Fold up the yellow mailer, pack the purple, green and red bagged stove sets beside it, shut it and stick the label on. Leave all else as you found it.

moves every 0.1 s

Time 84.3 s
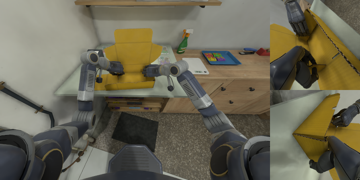C553 R528620369510569572401512502046t515529623i521592626m504586625r488583622l473586609e592610280 L471621366495591541401501486000t514465606i520451608m507454560r490457556l478459551e437619286

R506500502
R506500502
R504500501
hold
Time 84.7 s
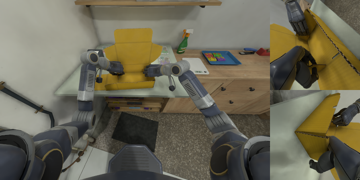C553 R530620369509569572401512502047t515529623i522592626m504587625r488583622l473586609e593610279 L471621366495591541401501486000t514465606i520451608m507454560r490457556l478459551e438619286

R502500501
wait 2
R504500501
R506500501
R507500502
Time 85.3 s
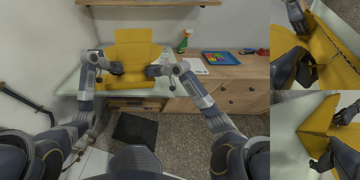C553 R531620369510569572401512502047t515529623i522593626m504588625r488583622l473586609e593610279 L471621366495591541401501486000t514465606i520451608m507454560r490457556l478459551e438619286

R507500502t500501500i499495500
R507500502t500502500i499494501m500496500
Rt500503499i499493500
Rt500504499i500492500m500495499r500499500
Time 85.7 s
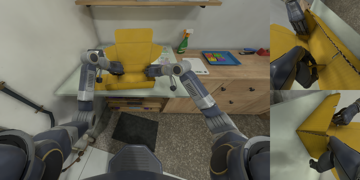C553 R532620369510569571401512502046t515530623i521593626m504589626r488584622l473586609e594610279 L471621366495591541401501486000t514465606i520451608m507454560r490457556l478459551e438619286

Rt500504499m500494499
Rt501504499i500492500r500498500
Rt501505499i500491501m500493500l500498500
Rt501505499i499490501
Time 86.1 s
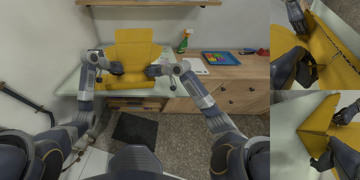C553 R532620369510569571401512502040t516535622i521591625m504588625r488583622l473585609e594610279 L471621366495591541401501486000t514465606i520451608m507454560r490457556l478459551e438619286

R506500502t500505499i499489501r500498500
R509500502t500504499i499489500m500493499
R511500502t500504499i500488500m500492499r500497499
R510500502t500504499i500488500m500492499l500498500
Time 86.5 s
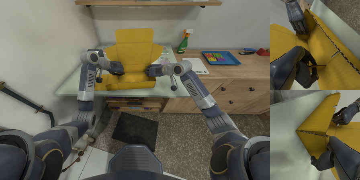C553 R533620369510569571401512502032t516541620i521589626m504586625r488582622l473584609e594610278 L471621366495591541401501487000t513465606i520452608m507454560r490457556l478459551e438619286

R510500502t500505499i500488500m500492499r500497500
Rt500505498i500487499m500491499r500497500l500498500 L499516500
Rt501505498i499487499r500497500
Rt501505498i499486499m500491499r500497500l500498500
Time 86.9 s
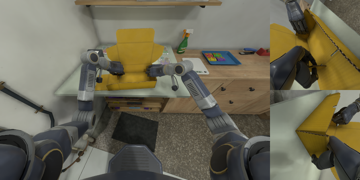C553 R534620369509569571401512502023t517547618i521585626m504583625r488580621l472582609e595610278 L471621366495591541401501487000t513465606i520451608m507454560r490457556l478459551e438619286

Rt501505498i499486499m500491498r500497500l500497500
Rt500505498i500485499m500490498r500496500
Rt500504498i500485498m500490498l500498500
R504500502t500502499
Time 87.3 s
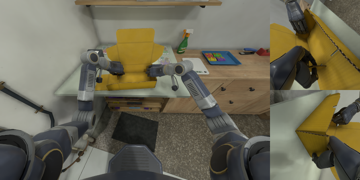C553 R534620369509570571401512501016t517551617i521583626m504581625r488578622l472579609e595610278 L471621366495591541401501487000t513465606i520451608m507454560r490457556l478459551e438619286

R500500501t499488504i499491499m500495499r500501500l500502501
R495500501t498470507i500498500m500501500r500504500l500506500
R492500501t498463506i500501500m500503500r500506500l500506500
R491500500t499472503i500502500m500504500l500504500
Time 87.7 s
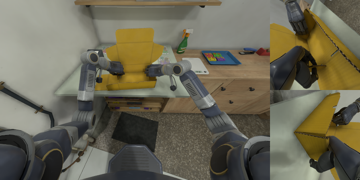C553 R531620370510569571401512502042t515525624i521582625m504581625r488581622l472584609e593610279 L471621366495591541401501487000t513465606i520451607m507454560r490457556l478459551e437619286

R493501500
hold
hold
R499500500
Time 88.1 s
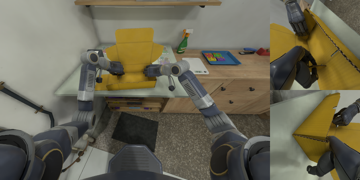C553 R530620369510569572401512502058t515511624i521584625m504583625r488583622l472585609e592610279 L471621366496591541401501487000t513465606i520451607m507454560r490457556l478459551e437619286

hold
hold
R500500499i500499500
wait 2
R499500500
hold
Ri500498500
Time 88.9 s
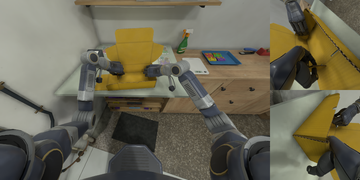C553 R530620369510569572401512502059t515510624i521584625m504583625r488583622l472585609e592610279 L471621366496591541401501487000t513465606i520451607m507454560r490457556l478459551e437619286

R502499501
R506497501
R508497501
R508496501
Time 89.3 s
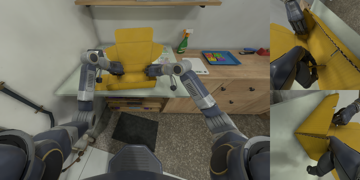C553 R532619369510569572401512502059t515510624i521585625m504583625r488583622l472585609e593610278 L471621366496591541401501487000t513465606i520451607m507454560r490457556l478459551e437619286

R509496501i501496500 L499516500498500501500
R509496501i501495501
R507498502m500499500
Ri499493500
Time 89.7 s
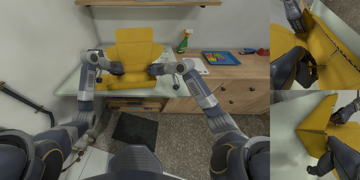C553 R535617369509569572401512502061t515510624i522587626m504585625r488583622l472585609e595609278 L471621366495591541401501487000t513465606i520451607m507454560r490457556l478459551e438619286

Ri499492500m500497500
Ri498491499
Rm499496500
R505498502i499491499
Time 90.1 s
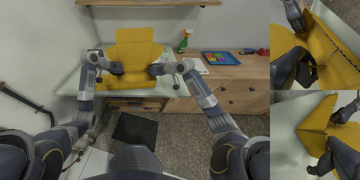C553 R535617369510569571401512502060t515510624i521585625m504584625r488583622l472585609e595609278 L471621366495591541401501487000t513465606i520451607m507454559r490457556l478459551e438619286

R508495502i499491500
R511494502i499491500m500496500
R512493502i499490500
hold
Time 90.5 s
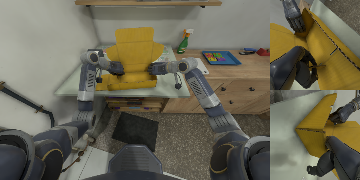C553 R537616369509569571401512501060t515510624i521585626m504585626r488584622l472585609e596608278 L471621366496591541401501487000t513465606i520451607m507454559r490457556l478459551e438619286

R506497502i499490499m500494499
Ri499490499
hold
Rt500503500i500494499m500496499r500499500l500498500
R503499501t500506500i500499500m500498499r499500500l500496500
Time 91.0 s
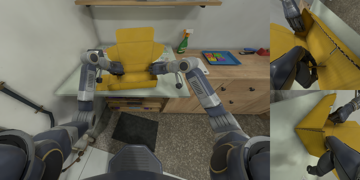C553 R538615369509569571401512501058t515512624i521585625m504585626r488585622l472584610e596608278 L471621366496591541401501487000t513465606i520451607m507454559r490457556l478459551e438619286

R501500501i500500499m500499499r499500500l500496500
R498501501t500504500i500499500m500499499r500499500l500499500
R496501501t500504500i500499500m500499500r501500500l500501500
R495502500m500499500
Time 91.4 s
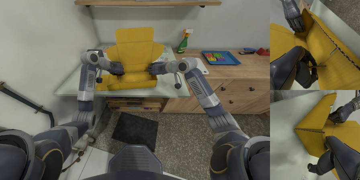C553 R536616369510569572401512502053t515518624i521586625m504585625r488585622l472583609e595608278 L471621366495591541401501487000t513465606i520451607m507454559r490457556l478459551e437619286

R495503500t500503500i500499500m500500501
R494504500t500503500m501500500
R494504500m500501500
R494503500t500502500m500500499
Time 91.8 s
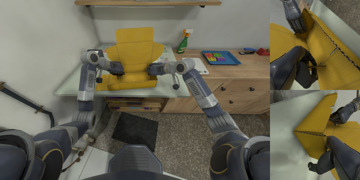C553 R534617369510569572401512502050t515521624i521585625m504586625r488585622l472583609e594609278 L471621366495591541401501487000t513465606i520451607m507454559r490457556l478459551e437619286

R494503500t500502500
R494503500
R494502500t499502500
R494502500
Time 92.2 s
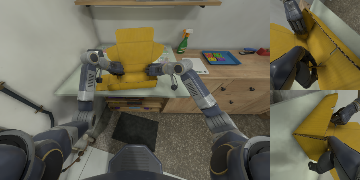C553 R532618369510569572401512502048t515523624i521585625m504585625r488585622l472583609e593609279 L471621366495591541401501487000t513465606i520451607m507454559r490457556l478459551e437619286

R494503500t500502500
R495503500t500498500i500498500
R495503500t501508498i500493500m500497500r500499500
R495503500t502521494i499486499m500493499r500497500l500499500
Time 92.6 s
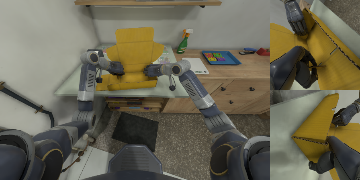C553 R530619369510569572401512502041t515527623i521581625m504584625r488585622l472583609e592610279 L471621366495591541401501487000t513465606i520451607m507454559r490457556l478459551e437619286

R494503500t503532489i499482498m500490499r500495500
Rt502523491i500485497r500495500
Rt502521492i500485497m500492499r500495499l500499500
Rt502522491m500493499r500495499
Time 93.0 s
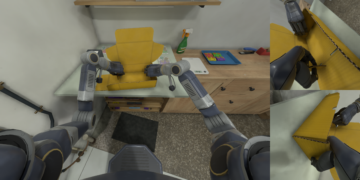C553 R530619369510569572401512503016t515539621i521566623m504573623r488578621l472582609e591610279 L471621366495591541401501487000t513465606i520451607m507454559r490457556l478459551e437619286

Rt503522491i500491498m500494499r500496500l500499500
Rt503524490i500492498m500495500r500496500l500499500
Ri500491498m500496500r500496500
Rt503522490i500490497m500496499r500496500l500499500
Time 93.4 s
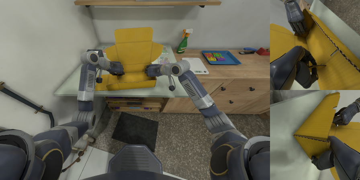C553 R530619369510569572401512503007t515543621i521563623m504566623r488573621l472581609e591610279 L471621366495591541401501487000t513465606i520451607m507454559r490457556l478459551e437619286

Rt503522489i500490497m500496499r500497500l500499500
Rr500497500l500499500
Rt503523489i499490497m500498500r500497500l500499500
Rr500497500l500498500
Rm500498500r500497500
Rr500497500 L498501501500500500500
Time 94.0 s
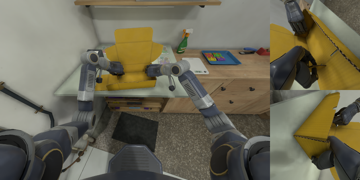C553 R530619369510569572401512503006t515543621i521562624m504564623r488568621l472579609e591610279 L471621366495591541401500487000t513465606i520451607m507454559r490457556l478459551e437619286

Rr500497499l500498500
R496500499i500486495m500495498r500497499 L499502501
Rt503521490
Rm500494498l500498500
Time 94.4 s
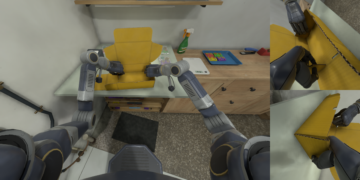C553 R529620368510569572401512502005t515545621i521564624m504565623r488565620l472577609e592610278 L471620365495591541401501487000t514465606i519451608m507454561r490457556l478459551e438619285

Ri499485495r500498500
hold
Ri499484495m501493498l500498500 L500499499500500500500
hold
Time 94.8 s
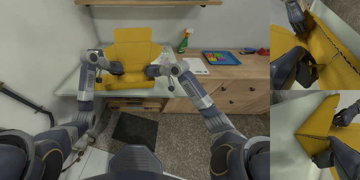C553 R529620368510569572401512502005t515545621i521564624m504565623r488565621l472574609e592610278 L471620365495591541401501487000t514464607i519451608m507454561r490457556l478459551e438619285

hold
Rm500493497r500497499l500498500
hold
R500502499t501515493i500488496m500494497r500498500 Lt503488494i502510493
R500506499t501513495m500495498l500498500 Lt500499499i500501499m500500501
R501509499t501513495i500489497 L499501499499500500500t500501500i500499500
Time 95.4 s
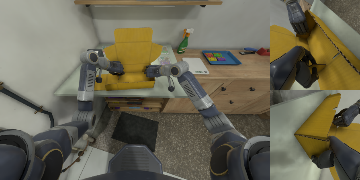C553 R529621368509569572401512502005t515544622i521564624m504564623r488564621l472572609e592611278 L471620365495591541401501487000t513465607i519451608m507454561r490457556l478459551e438619285

R501512499500500499500t501514494 L499503499497500500500t500503500i499497501
R501514500t503518492i500488496m500494498r500497499l500498500 L500498500t500504500i499496501
R501513500t505521490i499486496 L501487500t501507499i499490500m500500502r500501502l500501501
Rt506526486i499486495m500496499l500498500 L501472501t502513499i498483499m500502506r500501504l500501504
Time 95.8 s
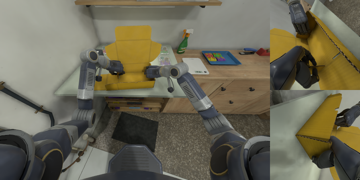C553 R529622369510568572401511502005t513544622i521563624m504563623r488563621l472569609e592612278 L471618366495592539401500487005t513470607i519445609m507454562r490458556l478459551e438617288

Rl500498500 L501457501t499519505i497479499m500503508l501502506
Ri500486495l500498500 L501459500t499515508i497480502m499502507r500501506
L500478500t500508504m499500506l500500502
Rl500498500 Lt502500498r500501505l500500502
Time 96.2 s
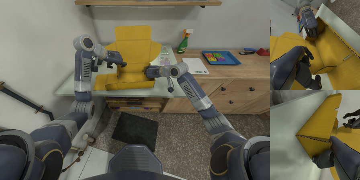C553 R529622369510569572401511502005t512544622i520563624m504564623r488563621l472567609e592612278 L471603366495592539401500487035t513488613i515421610m506457571r490459563l478461557e437610295

Lm500500503r500500502
Rl500498500 Lr500500502l501501502
Ll501500502
Rl500498500
L500500501
Rl500498500
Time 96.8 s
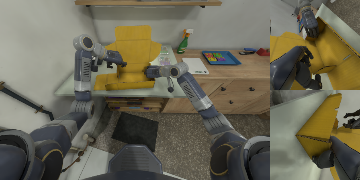C553 R529622369510569572401511502005t512544622i520563624m504564623r488563621l472564609e592612278 L471604366495592539401500487033t515486609i515420611m506457574r490460566l479461560e437610295

hold
hold
R501516500t504515494i500492498m500497500r500499500l500501500
R501521500t500501500i500499500m500499500r500499500l500501500
Rt500501500l499500500
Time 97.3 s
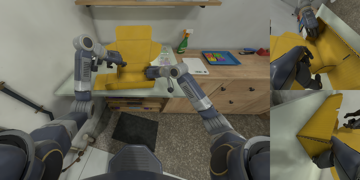C553 R529623369510569572401511503006t511543623i520563624m504564623r488563621l472564609e592612278 L471603366495592539401500487033t515486609i515420611m506457574r490460566l479461560e437610296

R501518501i500499500l500499500
hold
hold
R502518502t502504499
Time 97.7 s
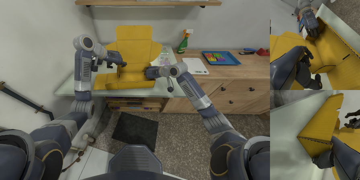C553 R529623368510571569401512502008t511541623i520564625m504563623r488563621l472563609e592611279 L471604366495592539401500487033t515486609i515420611m506457574r490460566l479461560e437610296

R502520502t503505498
Rt503506498
Rt503506498
Rt503507497i500498499
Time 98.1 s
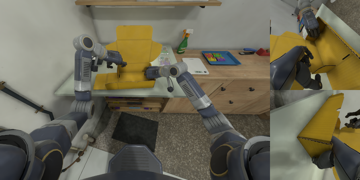C553 R529624368510572569401512502008t511541623i520564625m504563623r488563621l472563609e592611279 L471603366495592539401500487033t515486609i515420611m506457574r490460566l479461560e437610296

Rt504507497
R502520503t504508497
R502522503
R502524502t504499501i501501501m500503502r500499501l500501500
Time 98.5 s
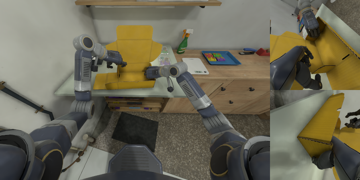C553 R529624369510572569401512502007t512542622i520564624m504563623r488563621l472563609e591611279 L471603366495592539401500487033t515486609i515420611m506457574r490460566l479461560e437610296

Rt504503499i501499500m500502501
Rt504508497i501496499m500499500
R502523503t502507498m500499500r500498499
Ri500498499
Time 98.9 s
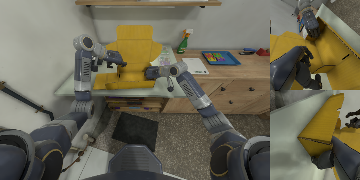C553 R529624368510573568401512502008t514541623i521563624m504564624r487562622l472564609e592611280 L471603366495592539401501487033t515486609i515420611m506457574r490460566l479461560e437610296

R502522503t502509497i500496499m500499500r500498499 L500501499499500498500
R502518503t503519491i500491497m501496498r500497499 L496498482496499487500
R502512503t505527485i499486495m501494497r501496499 L492495464492497475500
R501506503t505527486 L490494455490497469500
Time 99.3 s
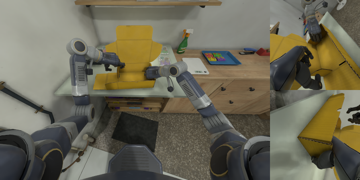C553 R529624368510573568401513502005t514543622i521563624m504563624r487562621l472564609e591611279 L470602358512593534403518484033t515486609i515420611m506457574r490460566l479461560e437615291

R501502503 L490494453489497467500
R501501502i500486495 L490495452489497467500
Rm500494498 L490495454490497470500
L494497470493499481500
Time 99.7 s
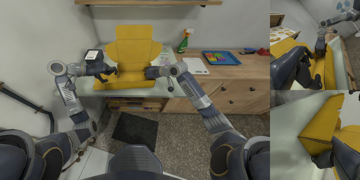C553 R529623368510571569401513502005t515543622i521563624m505563624r488562622l472564609e591611278 L467599337553582523422558474033t515486609i515420611m506457574r490460566l479461560e440627274

L498499489497500493500
hold
hold
L502513499500499502500
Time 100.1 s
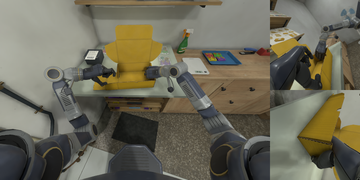C553 R529623368510571570401513502005t515543622i521563624m504563624r488562622l472564609e591611278 L467599334558579521426562473033t515486609i515420611m506457574r490460566l479461560e440628271

L504525499500498503500
L502529505500498502500
L499526513500499501500
L499514523
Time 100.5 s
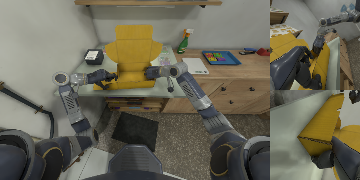C553 R529623368510570570401513502005t515543622i521563624m504563624r488562622l472564609e591612278 L467610337556580522425560471033t515486609i515420611m506457574r490460566l479461560e442631266

L502502531
L510497532
L518497529
Rm500495498 L526498523500501500500t499500500
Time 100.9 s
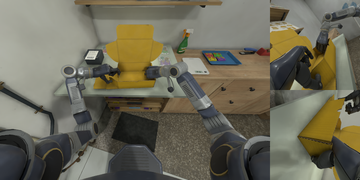C553 R529623368511571570401513503005t515543622i521563624m505563624r488562622l472564609e591611278 L471610350555580521425559471034t516487609i515420611m506457574r490460566l479461560e441627275

L531499515500503500500
L533500504500506500500
L533502494500509500500t499500500
L529502484501511500500
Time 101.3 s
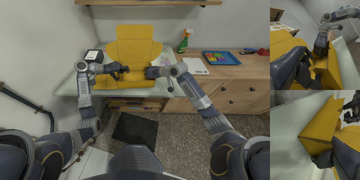C553 R529623368511571570401513502005t515543622i521563624m504563624r488562622l472564609e591611278 L485611353557581516422559478034t515487609i515420611m506457574r490460566l479461560e444625278

L524503477500512500500
L516503476500511500500
L509503478500508500500
L504502486500504499500
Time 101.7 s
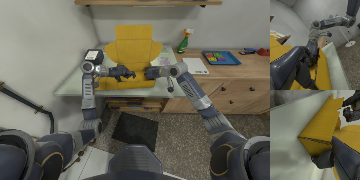C553 R529623368510571570401512502005t515544622i521563624m504563624r488563622l472564609e591611278 L492612343558581507420559490034t514487609i515420611m506457574r490460566l479461560e446626276

L500500497t502499500
L492497514500495500500
L482495528500490500500t503499500
L472496529500486500500
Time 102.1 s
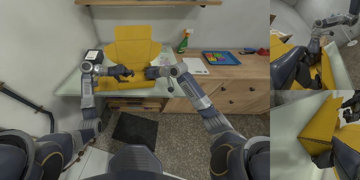C553 R529623368510571570401512501005t515543622i521563624m504564624r488563622l472564609e591612278 L489611348558581511421559486033t515486609i515420611m506457574r490460566l479461560e445625278

L466496521500485501500t501500500
L461496513500487507500
L458496510500490513500t499500500
L456497510499493518500
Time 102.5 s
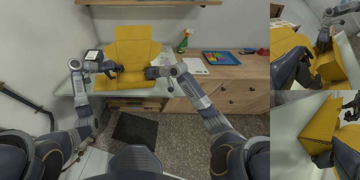C553 R529623368510571570401513502005t515543622i521563624m504563624r488563622l472564609e591611278 L472610356547586521420552470033t516486609i515420611m506457574r490460566l479461560e440623281

L454499511498495522500
L452502510496494522500
R501504501503500501500 L450504508496493519500
L451508505497494516500
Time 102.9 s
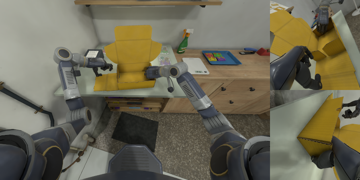C553 R529623368510571570401512502005t515543622i521563624m504563624r488563622l472564609e591612278 L450611360518597519411524460033t515486609i515420611m506457574r490460566l479461560e431616287

R501503501503500501500 L455512502498495512500
L463519500499497507500
R501504501503500501500 L472525498
L486530498
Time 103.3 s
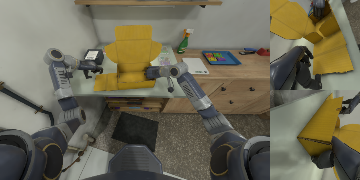C553 R529623368510571570401511502005t515543622i521563624m504563624r488563622l472564609e591612277 L432619360505598517411513456033t515486609i515420611m506457574r490460566l479461560e426616286

R501504501503500501500 L497529499
L502519500
R501504501503499501500
hold
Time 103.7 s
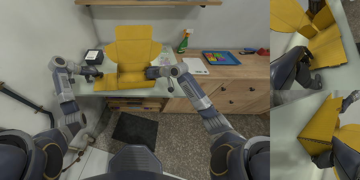C553 R529623368509571570401511502005t515543622i521563624m504563624r488563622l472564609e591612277 L432628360505598518411513456033t515486609i515420611m506457574r490460566l479461560e427619282

R501503501503500501500
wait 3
L500499499
hold
L500499499
hold
hold
